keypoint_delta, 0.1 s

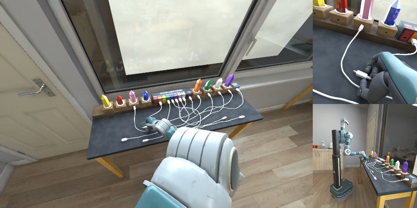R -75 697 400, -43 90 -5, -14 -1 99, 8, tips 18 30 107, 18 64 108, 6 43 74, -10 40 66, -21 39 60. Base. Head -58 48. Camera 694, 0 75 67, 100 0 0

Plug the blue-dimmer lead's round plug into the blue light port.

R499500498497499511501499497t499505500i500495500m500500500r500500500l500501500 B500500500
